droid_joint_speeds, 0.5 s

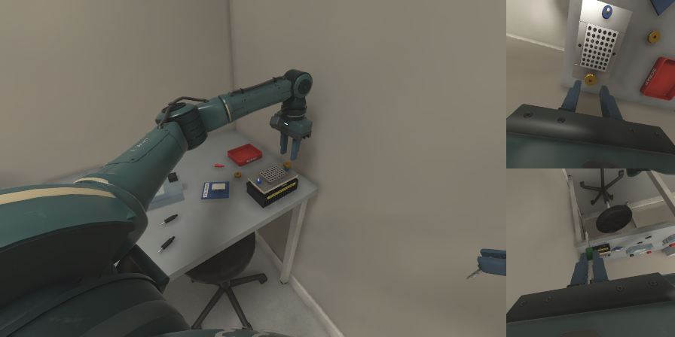R joints 113 70 -106 123 118 -49 -25, 409 -147 190, 21 67 -71, -95 32 2, 10. L joints 88 34 -77 64 83 -100 11, 587 260 131, 1 -1 -100, 32 95 -1, 35. Torso joints 314. Base. Head 36 37. Camera 100 51 457, 65 47 -60, 58 -81 0

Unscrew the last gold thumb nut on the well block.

[0.00, 0.00, 0.00, 0.00, 0.00, 0.00, 0.00, 1.00, -0.03, 0.00, -0.09, -0.01, 0.03, 0.09, -0.01, 0.68, -0.001, 0.000, 0.000, 0.000, 0.00, 0.00]
